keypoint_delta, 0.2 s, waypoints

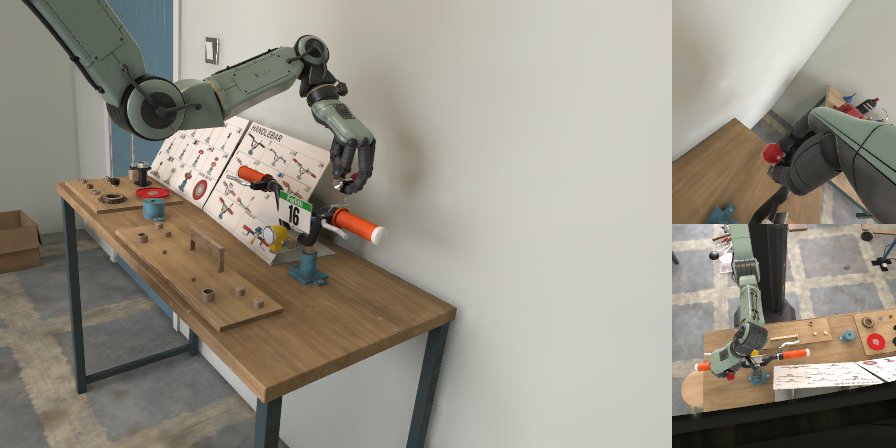R 52 254 977, 1 100 0, 72 -1 -69, 10, tips 19 41 148, 31 68 150, 9 71 149, -13 52 67. Base. Camera 498, 4 33 94, 99 -11 0

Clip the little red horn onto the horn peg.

R500500500507501494493501507t503530488i497485494m499486494r500499501 B500500500
